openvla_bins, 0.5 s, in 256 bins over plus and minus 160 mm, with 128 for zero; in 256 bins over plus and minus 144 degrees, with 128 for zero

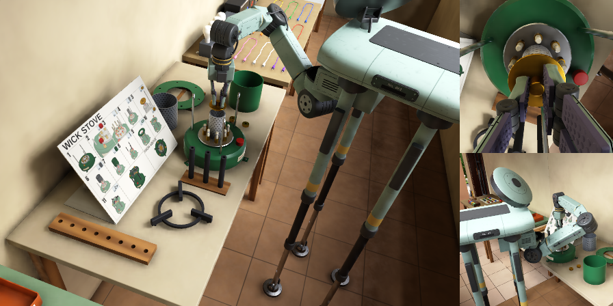R -41 -185 1284, -10 73 68, 99 1 13, 13. Base. Camera 959, 10 -73 -67

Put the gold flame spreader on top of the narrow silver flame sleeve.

128 135 128 128 128 128 1 128 128 128
